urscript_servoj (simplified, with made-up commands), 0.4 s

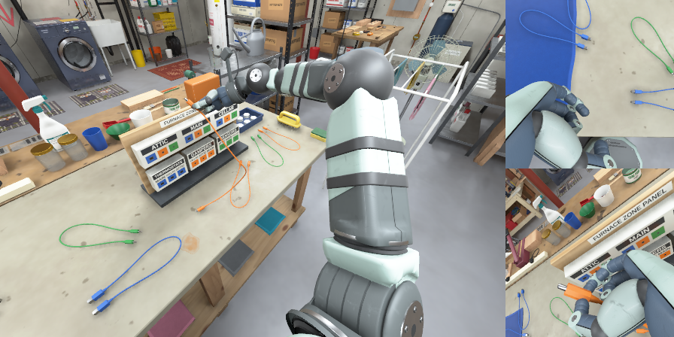R joints 145 32 -14 73 -50 -31 71, 615 -296 411, 20 95 -23, 82 -29 -50, 4, tips 15 26 91, 16 47 92, 5 38 53, -8 36 47. L joints 164 45 10 91 45 -58 8, 460 331 346, -21 -78 -59, -58 -39 72, 22, tips 13 -15 91, 14 -63 91, 5 -37 63, -8 -34 56. Torso joints 826. Base. Head -43 43. Camera 115 -57 685, 53 -50 -68, -68 -73 0
right: servoj([2.5387, 0.5664, -0.2370, 1.2825, -0.8725, -0.5401, 1.2351])
right: rq_move(243)
right: set_thumb([0.015, 0.026, 0.091])
right: set_index([0.016, 0.047, 0.092])
right: set_middle([0.005, 0.038, 0.053])
right: set_ring([-0.008, 0.036, 0.047])
left: servoj([2.8682, 0.7872, 0.1756, 1.5871, 0.7772, -1.0150, 0.1406])
left: rq_move(186)
left: set_thumb([0.013, -0.015, 0.091])
left: set_index([0.014, -0.063, 0.091])
left: set_middle([0.005, -0.037, 0.063])
left: set_ring([-0.008, -0.034, 0.056])
set_torso([0.826])
set_base([0.000, 0.000, 0.0000])
set_head([-0.7502, 0.7511])

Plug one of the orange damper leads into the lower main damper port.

right: servoj([2.6152, 0.5859, -0.0774, 1.1371, -0.7215, -0.6874, 1.6120])
right: rq_move(255)
right: set_thumb([0.016, 0.034, 0.088])
right: set_index([0.017, 0.040, 0.088])
right: set_middle([0.005, 0.038, 0.052])
left: set_index([0.013, -0.063, 0.091])
left: set_ring([-0.009, -0.033, 0.055])
